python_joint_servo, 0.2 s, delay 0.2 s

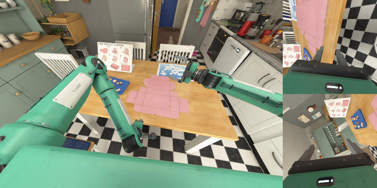R joints 77 59 -86 110 12 7 -4, 650 -131 360, 53 84 -4, -28 13 -95, 110. L joints 89 5 -137 134 22 -93 52, 387 43 84, 70 -8 -71, -71 8 -70, 45. Torso joints 655. Base. Head 6 49. Camera 133 7 683, 65 7 -75, 11 -99 0
right.servo_j([1.338, 1.023, -1.504, 1.920, 0.207, 0.115, -0.067])
right.gripper.move(0.110)
left.servo_j([1.550, 0.085, -2.390, 2.343, 0.386, -1.631, 0.899])
left.gripper.move(0.045)
torso.move(0.655)
base.move(0.000, 0.000, 0.000)
head.move(0.108, 0.848)

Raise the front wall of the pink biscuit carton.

right.servo_j([1.220, 0.916, -1.395, 1.795, 0.514, -0.258, 0.566])
left.servo_j([1.548, 0.084, -2.392, 2.340, 0.383, -1.631, 0.900])
torso.move(0.656)
head.move(0.106, 0.847)
